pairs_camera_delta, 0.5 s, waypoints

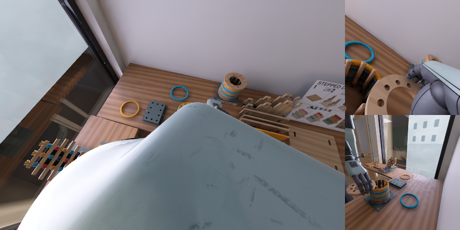R 210 -7 751, 1 42 91, 33 -86 39, 115, tips 20 -28 139, 27 140 140, 5 141 141, -16 136 140. Base. Head -57 64. Camera 1672, 0 -44 -90

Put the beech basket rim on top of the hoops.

position x=-97 y=-28 z=+14 rotation rx=-0.3 ry=-5.9 rz=-11.6 thumb thumb_x=-3 thumb_y=+24 thumb_z=+8 index index_x=-1 index_y=-17 index_z=+6 middle middle_x=+1 middle_y=-10 middle_z=+3 ring ring_x=+1 ring_y=-9 ring_z=+3 | base forward=+0 left=+0 turn_left=+0.0
